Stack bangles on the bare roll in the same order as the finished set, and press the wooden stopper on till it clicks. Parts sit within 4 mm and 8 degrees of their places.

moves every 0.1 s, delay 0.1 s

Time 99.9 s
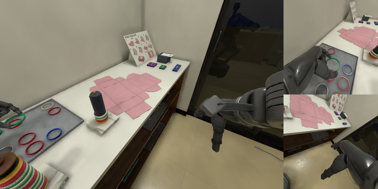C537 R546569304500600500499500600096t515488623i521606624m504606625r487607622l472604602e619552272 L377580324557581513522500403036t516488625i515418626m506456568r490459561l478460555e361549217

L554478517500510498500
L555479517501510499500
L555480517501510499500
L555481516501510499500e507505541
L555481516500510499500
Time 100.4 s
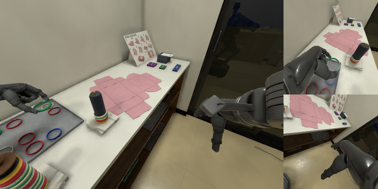C537 R546569304500600500499500600096t515488623i521606624m504606625r487607622l472604602e619552272 L403569333560580503505499400036t516488625i515418626m506456568r490459561l478460555e361554233

L555481516501510499500
L555482517501510499500
L555483516501510499500
L554485516500509499500
L548490514500508499500e520497537
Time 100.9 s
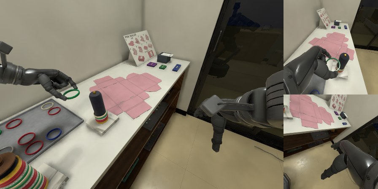C537 R546569304500600500499500600096t515488623i521606624m504606625r487607622l472604602e619551272 L430560341561579493488500401036t516488625i515418626m506456568r490459561l478460555e368555255

L538495511500507499500
L525498507501505500500
L515500503501503500500
L507500501
hold
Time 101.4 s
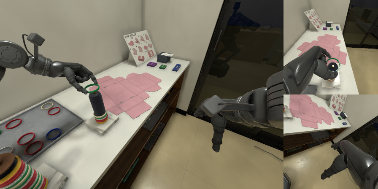C537 R546568303500600500499500600096t515488623i521606624m504606625r487607622l472604602e618551271 L447558346560579486477500403036t516488625i515418626m506456568r490459561l478460555e375555267

hold
hold
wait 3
L500499498
hold
hold
